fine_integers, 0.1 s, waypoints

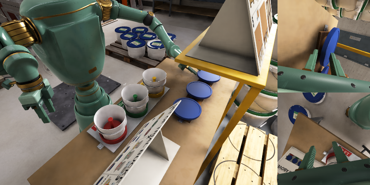R 371 -360 1017, 9 -9 -99, -71 69 -13, 46. L 660 440 862, 90 1 -43, 43 -1 90, 32. Base. Camera 856 -422 1432, -46 57 -68, 80 60 -4
37135,-36031,101667,-12059,28432,-1893,4603,66034,44031,86247,15320,15288,9812,3235,0,0,0

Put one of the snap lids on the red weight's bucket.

37181,-35970,101650,-11961,28519,-1708,4603,66448,43997,86060,15276,15358,9699,3235,34,13,-6
